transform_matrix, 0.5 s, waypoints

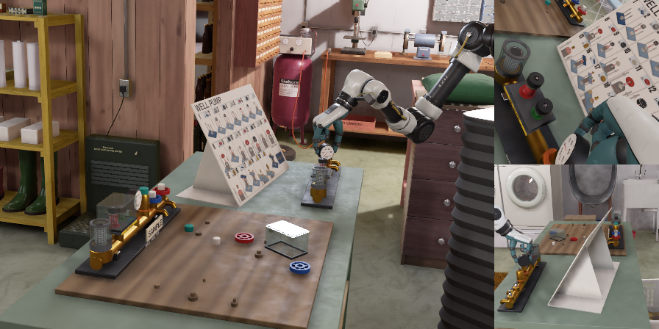R 466 -403 1000, -2 -1 -100, 93 -38 -2, 26, tips 13 19 124, 14 74 125, 6 45 63, -10 43 56, -22 42 50. Base. Camera 1891 808 1482, -65 -71 -28, -75 66 4
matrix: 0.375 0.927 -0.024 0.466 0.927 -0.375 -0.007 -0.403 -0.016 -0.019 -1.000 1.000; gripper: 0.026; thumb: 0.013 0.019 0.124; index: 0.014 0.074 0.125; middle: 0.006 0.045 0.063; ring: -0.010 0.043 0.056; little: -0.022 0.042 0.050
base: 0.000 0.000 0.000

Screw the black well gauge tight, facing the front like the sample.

matrix: 0.153 0.988 -0.030 0.466 0.988 -0.153 -0.010 -0.403 -0.015 -0.028 -0.999 1.000; gripper: 0.011; thumb: 0.016 0.050 0.115; index: 0.019 0.043 0.115; ring: -0.011 0.042 0.056
